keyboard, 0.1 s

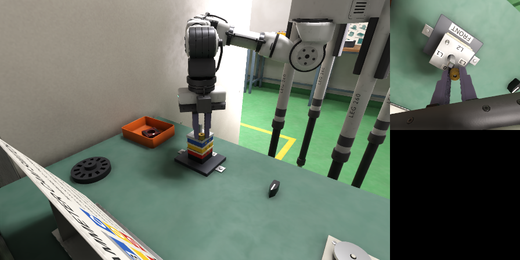R 14 281 508, 0 100 0, 99 0 13, 17. Base. Camera 390, -1 47 88, 100 1 0

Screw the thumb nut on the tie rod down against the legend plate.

> s1 e13 x17
